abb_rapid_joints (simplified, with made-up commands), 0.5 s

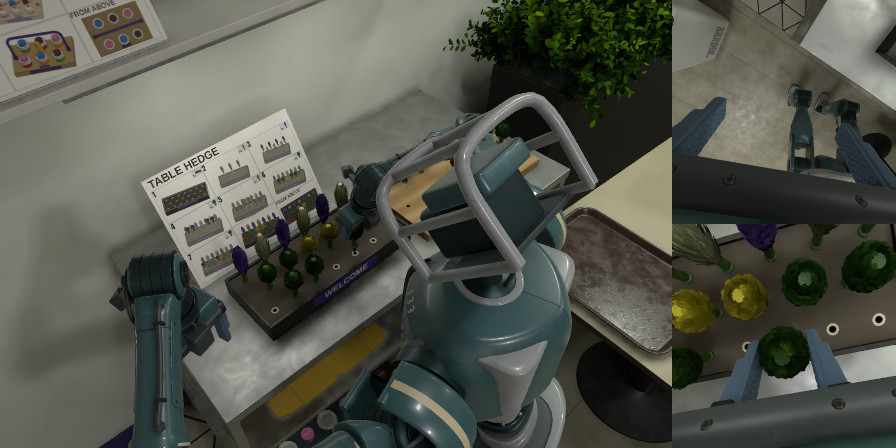R joints 80 57 -78 131 68 -96 88, 404 -219 982, 33 -10 -94, -29 -96 0, 42. L joints 129 64 -94 110 117 -112 50, 361 297 1183, 1 0 -100, 0 -100 0, 110. Torso joints 398. Base. Camera -81 519 1897, 41 -57 -71, -84 -53 -6
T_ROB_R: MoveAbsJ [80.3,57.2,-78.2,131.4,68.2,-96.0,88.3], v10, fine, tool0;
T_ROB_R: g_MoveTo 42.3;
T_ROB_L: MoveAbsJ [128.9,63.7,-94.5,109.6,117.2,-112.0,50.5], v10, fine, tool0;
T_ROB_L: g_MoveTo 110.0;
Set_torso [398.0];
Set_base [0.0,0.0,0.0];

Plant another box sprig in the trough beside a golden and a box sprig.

T_ROB_R: MoveAbsJ [78.5,57.5,-79.3,131.0,65.8,-94.4,88.0], v30, fine, tool0;
T_ROB_R: g_MoveTo 28.2;
Set_base [0.0,-0.1,0.0];
